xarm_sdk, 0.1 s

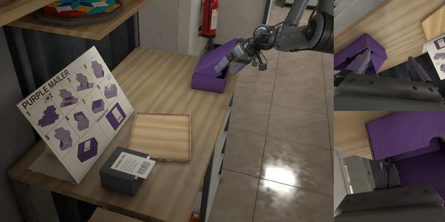R 347 -87 97, 88 -1 -47, 6 99 8, 7. L 303 163 152, 60 -3 -80, 55 75 37, 94. Base. Camera 214 1343 771, 22 -78 -58, -96 -28 1
right.set_servo_cartesian([347.3, -87.0, 97.0, 170.0, 61.3, 167.8])
right.set_gripper_position(62)
left.set_servo_cartesian([303.1, 163.0, 151.6, 155.0, 27.7, 131.8])
left.set_gripper_position(848)
base.move(0.0, 0.0, 0.0)

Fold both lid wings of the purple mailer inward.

right.set_servo_cartesian([347.6, -87.1, 97.0, 169.9, 61.4, 167.6])
right.set_gripper_position(56)
left.set_servo_cartesian([306.3, 159.2, 156.3, 155.0, 17.5, 121.7])
left.set_gripper_position(850)
base.move(0.0, -0.1, 0.0)
